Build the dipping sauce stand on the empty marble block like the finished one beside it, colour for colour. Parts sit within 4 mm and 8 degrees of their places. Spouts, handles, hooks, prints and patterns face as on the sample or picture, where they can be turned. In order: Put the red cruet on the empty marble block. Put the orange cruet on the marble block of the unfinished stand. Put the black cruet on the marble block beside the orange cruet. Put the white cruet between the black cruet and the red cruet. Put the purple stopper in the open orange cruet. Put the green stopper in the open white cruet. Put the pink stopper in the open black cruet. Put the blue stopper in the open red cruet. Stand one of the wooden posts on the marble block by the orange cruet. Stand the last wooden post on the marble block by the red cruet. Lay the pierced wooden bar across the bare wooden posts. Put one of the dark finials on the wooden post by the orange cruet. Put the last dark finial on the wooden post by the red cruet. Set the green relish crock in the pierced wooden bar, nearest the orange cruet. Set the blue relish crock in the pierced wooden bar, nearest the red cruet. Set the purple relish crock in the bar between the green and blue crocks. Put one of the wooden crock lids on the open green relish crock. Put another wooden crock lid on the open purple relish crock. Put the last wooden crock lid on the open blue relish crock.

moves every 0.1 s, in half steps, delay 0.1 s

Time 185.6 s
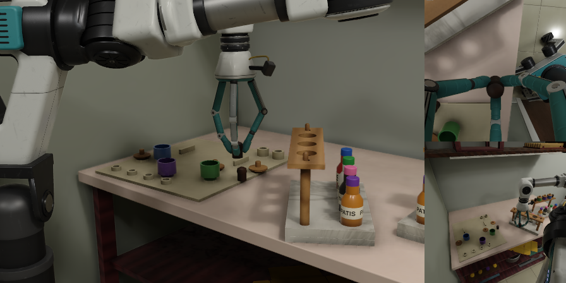C515 R513573533500600496404499471016t500486698i512507699m488508699e544489454

R584438400502548500500
R584438400502548500500t500520492i472487487m529481485
R584440400500548500500
R582442404500546500500
R574452413500542500500e422488423
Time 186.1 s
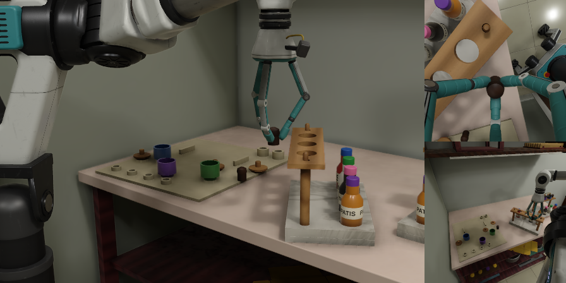C515 R530561514499600498400499503016t500486698i511508699m487508699e524479427

R560466429500534500500
R541490453500526500500
R522508475500518500500
R507514491
R500510498
